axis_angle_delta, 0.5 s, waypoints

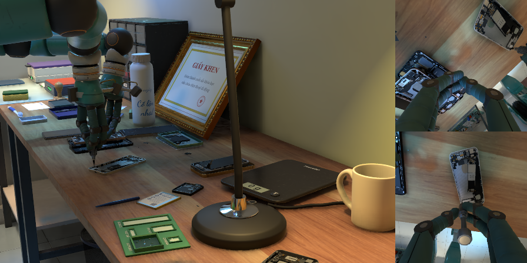R 485 -64 65, 0 -1 -100, 22 -98 1, 4, tips 0 -11 145, 12 10 146, -12 11 146. L 552 70 52, -28 -13 -95, -70 -65 29, 0, tips 0 5 145, 12 -3 147, -12 -5 146. Base. Camera 172 -1256 391, 43 87 -25, 90 -45 -2

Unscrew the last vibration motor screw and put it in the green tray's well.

right position: 0.0 0.0 0.2; rotation: -0.31 0.95 -0.04 0.1; gripper: 0.0; thumb: 0.0 2.1 -1.1; index: 0.0 -1.4 -0.6; middle: 0.0 -1.8 -0.8
left position: 0.1 -0.1 0.1; rotation: 0.83 0.23 0.50 0.4; thumb: 0.0 -0.2 0.0; index: 0.0 0.2 -0.1; middle: 0.0 0.1 -0.1
base: 0.1 0.0 0.0
